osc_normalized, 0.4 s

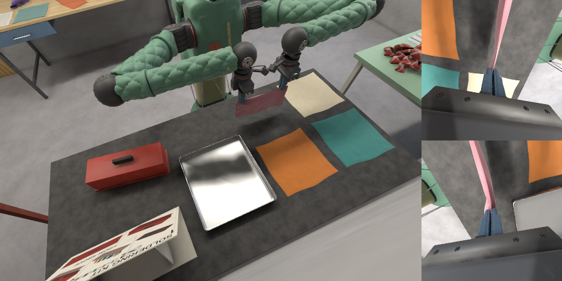R 617 -111 168, 4 0 -100, 100 -5 4, 2. L 625 85 168, 3 0 -100, -100 5 -3, 2. Base. Camera 1146 -420 805, -52 14 -84, 38 92 -8

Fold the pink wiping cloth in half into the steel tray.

[0.277, -0.244, 0.004, 0.002, -0.093, 0.012, 0.97, 0.272, -0.248, 0.007, -0.006, -0.098, 0.017, 0.95, 0.000, 0.000, 0.000]
